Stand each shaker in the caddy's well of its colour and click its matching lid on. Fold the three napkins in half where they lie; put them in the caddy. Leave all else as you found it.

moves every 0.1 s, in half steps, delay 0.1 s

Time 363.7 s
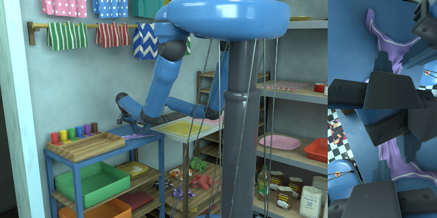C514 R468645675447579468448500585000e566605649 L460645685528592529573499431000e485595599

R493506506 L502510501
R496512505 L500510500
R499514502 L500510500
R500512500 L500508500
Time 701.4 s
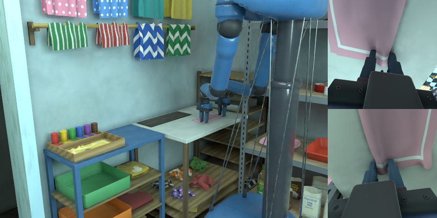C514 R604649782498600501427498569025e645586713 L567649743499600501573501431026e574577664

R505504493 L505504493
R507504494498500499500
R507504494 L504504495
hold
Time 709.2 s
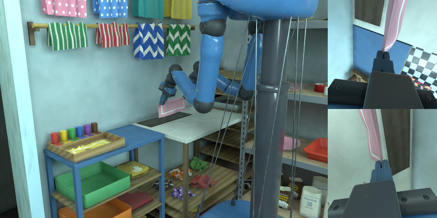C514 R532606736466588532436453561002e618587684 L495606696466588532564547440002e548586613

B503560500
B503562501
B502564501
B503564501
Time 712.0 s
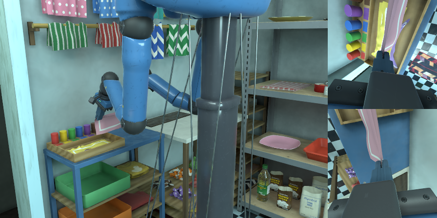C514 R455606662466588532435453560002e540587608 L418606622465588532565547440002e470586537

R463500495 L463500495
R449500493 L449502493
R441502490 L439502491
R439502491 L436502492
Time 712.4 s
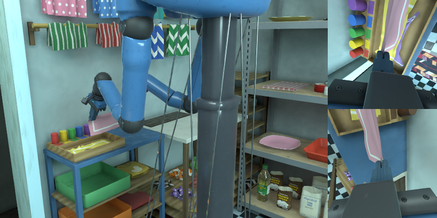C514 R446606661466588532435453560002e534586611 L408606621466588532565547440002e468586539

R437502490500502500500 L436502492
R437502490 L436500492500502500500
R436502492 L437502490
R437506494 L437506494
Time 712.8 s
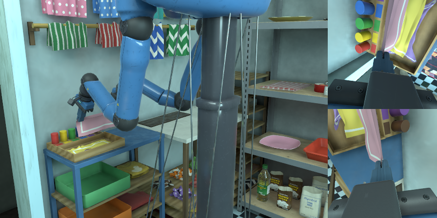C514 R432607659466589532436454561002e523583613 L394607619466588532564547439002e462584542

R438510497 L437510499
R441518501 L440518502
R445524507 L445524507
R457524510 L455524509
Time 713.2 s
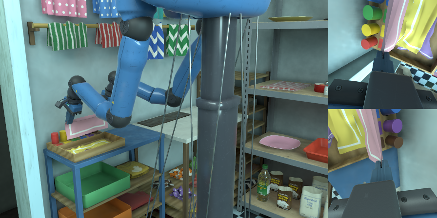C514 R418610658466589532435454561002e512578615 L380610619467589532564546439002e455582546

R467518510 L466520507
R478512506 L479512504
R488508502 L488506503
R497502501
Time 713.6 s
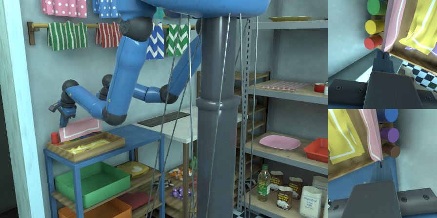C514 R411614660466589532435454561002e506575617 L373615620466588532564547439002e451580548

L500500500
hold
R500500500
hold
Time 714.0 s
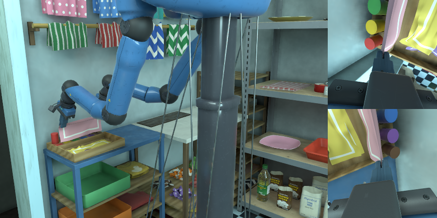C514 R411615660466588532436453561002e506574617 L373615620466588532564547439002e450580548

hold
R500504500 L502504501
R503510499 L503510499
R505518498 L503518497
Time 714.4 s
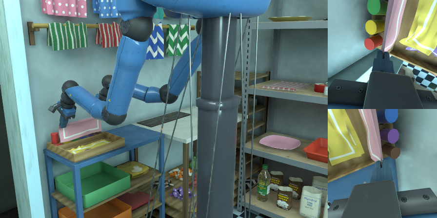C514 R411615660466589532436453561002e506574617 L373616620466588532564547439002e450580548

R503522497 L503522497
R503522497 L503522497
R503522499 L503522499
R503522497 L503524497
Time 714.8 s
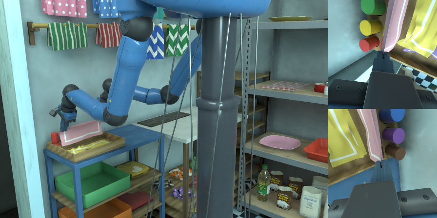C514 R412620660466589532436453561002e507575617 L374620620466588532564547439002e451581547

R504520495 L504522495
R507518494 L508518492
R510516491 L508514491
R511514490502500501500 L511512490
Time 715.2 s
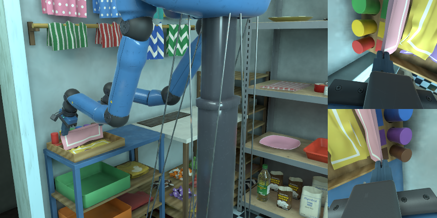C514 R413625659466589532435454561002e508576616 L375625619466588532564547439002e453581546

R512512488 L514514489501500503500
R515514485501500503500 L515514487
R517514486 L515512485502500501500
R515512485503500503500 L516512483504500502500
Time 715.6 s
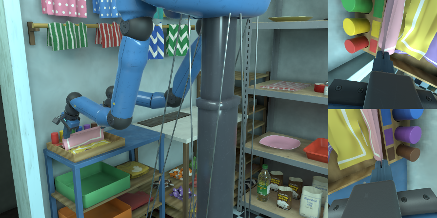C514 R416628656465588533436452560002e512578614 L378628616465588533564548440002e456583543

R516514483 L516514483503500503500
R515514485503500503500 L515514485503500503500
R516516487503500503500 L516516487503500503500
R515516487503500503500 L515516487503500503500
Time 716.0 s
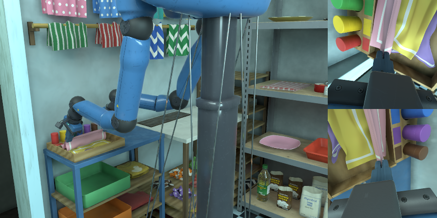C514 R419631653463586535437449559002e517581612 L381631613463586535563551441002e461585538

R515516487503500503500 L515516487503500503500
R514518489503500503500 L512516488503500503500
R512518488503500503500 L512518488503500503500
R511518490503500503500 L511518490505500504500
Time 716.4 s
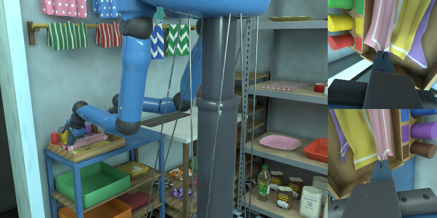C514 R422635650461584537439446558002e522583610 L384635610461585537561553442002e465586534

R510518491504500502500 L511518490
R508516491506500502500 L510516491503500503500
R508516491503500503500 L508516492503500503500
R509516493501500503500 L508516492
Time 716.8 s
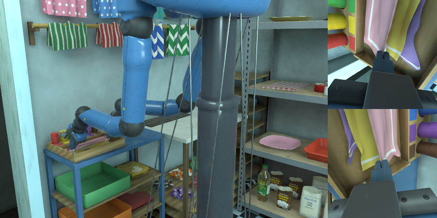C514 R424639648459582539440443556002e526584608 L387639608459583539560556443002e469587531

R507514494 L508516492
R507514494 L507514494
R506512496 L504510495
R504510495 L504508495
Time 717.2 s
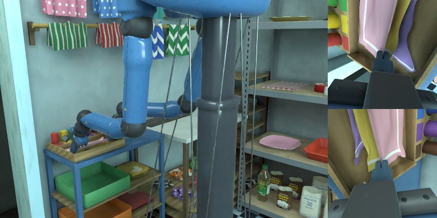C514 R426643646458582539440443556002e528584607 L388643606459582539560557444002e471587529

R504506495 L503508497
R503504497 L503504499
hold
hold
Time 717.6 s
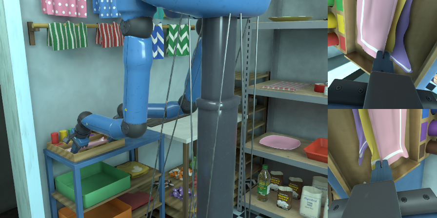C514 R427644646458582539440443556002e529585607 L389644606459582539560557444002e471587529

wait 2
R500498500499500497505 L501500498498500499514
R503498499494500493509 L503500497495500496509
R503498497488500488500 L503498497488500488500
R504498495483500484517 L503498497484500482517
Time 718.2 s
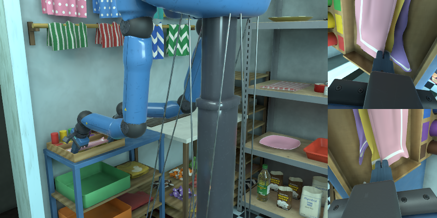C514 R427644645461585537438447558002e528584607 L389644605461585537561553442002e471587529

R504500495481500479500 L504498495481500479500
R507500494480500476514 L505498493477500477517
R507496494477502477500 L507498494477500477500
R508496492477500477507 L509498493479500478519
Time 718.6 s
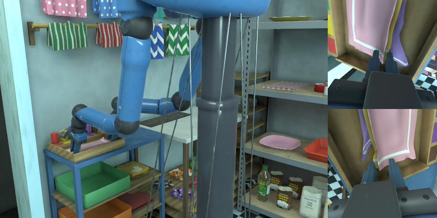C514 R428644644476594523431467565028e521582610 L390644604476594523568533435023e464586536

R508496492479500478500 L508496492479500478500
R507496494480500480505 L505496493481500479505
R505498493484500482500 L504496495484500482500
R504498495489500486500 L504496495487500485500
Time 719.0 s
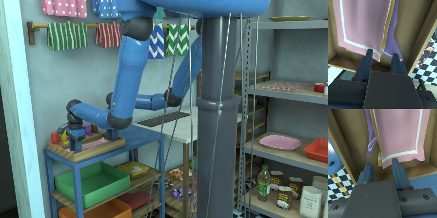C514 R430643643491599508428488568040e512578614 L392643603492599508572512432040e456583543

R503496499494500493500 L503498497
hold
hold
hold
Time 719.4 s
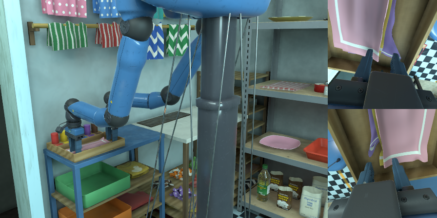C514 R430643642496600504427494569040e508576616 L392643602496600504572505431040e453581546

hold
hold
hold
R500494500 L500492500
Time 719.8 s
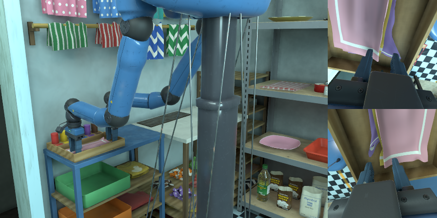C514 R430643642496600504427494569040e508576616 L392643602496600504572505431040e453581546

R499488502 L499486502
R497480501 L498480504
R497474503500500500504 L497474503500500500504
R499466502 L497468501
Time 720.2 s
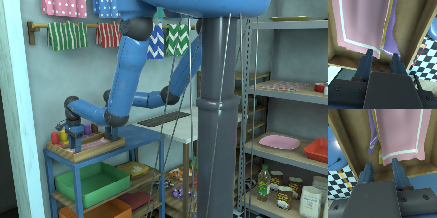C514 R429639643496600504427494569040e508576616 L392639603496600504572506431040e453581546

R500462500501500503516 L500462500501500503516
R504456495505500504500 L506456496504500506500
R511452490507500505517 L512450488506500507532
R520448480508500508500 L520448480508500508500
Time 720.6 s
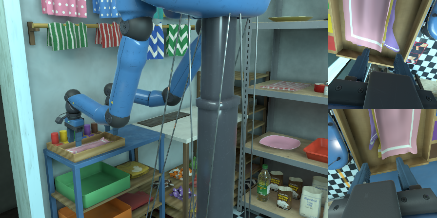C514 R430630642494600506428491568063e509577615 L392630602493600506572509431060e454582545

R529448473509500510516 L526450474509500508518
R536452468509500510500 L536452468509500508500
R540456463509500508508 L540456463509500508509
R544462458511500509500 L544462458510500511500
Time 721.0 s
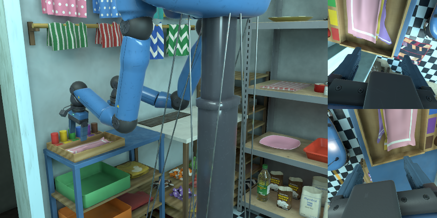C514 R437619636486598513429481567092e519581611 L399619596486598513571519432092e462585538

R545468456512500512500 L546468455510500511500
R545474456511500514500 L545474456512500512500
R544480458512500512500 L544480458511500514500
R541486461510500511500 L543488462510500511500
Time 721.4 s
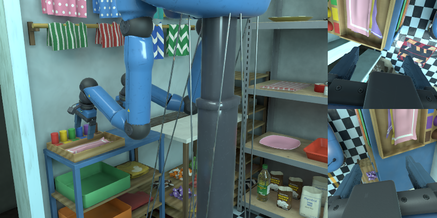C514 R447612627477595522431468565093e532586605 L409612586477595522569532435094e475587526

R537492464509500510500 L538492467509500508500
R532496470508500508500 L531494470508500508500
R525496478507500505500 L524496475506500507500
R515498485503500503500 L515498485
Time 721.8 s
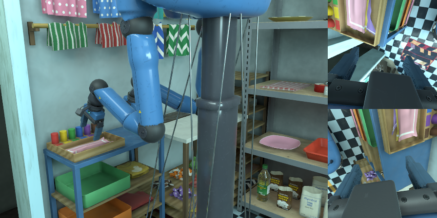C514 R455610619470591528434459562093e545587603 L417610579470591528566541437094e488586514

R508500491 L508500491
L504502495500500500500
hold
hold
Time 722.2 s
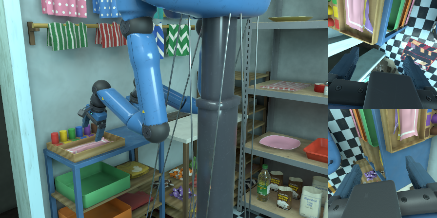C514 R456610617469590529434457562093e548587603 L419610577470591529566542438094e492585510

R501500498
hold
hold
hold
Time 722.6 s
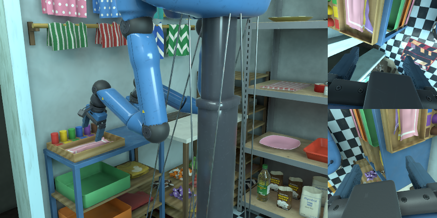C514 R456610617469591529434458562093e548587603 L419610577470591529566542438094e492585510

hold
hold
hold
hold
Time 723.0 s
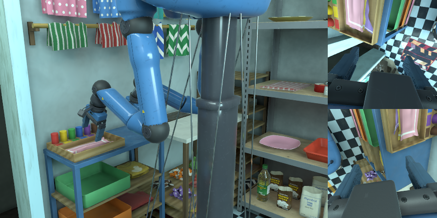C514 R456610617469591529434458562093e548587603 L419611577470591529566542438094e492585510

hold
hold
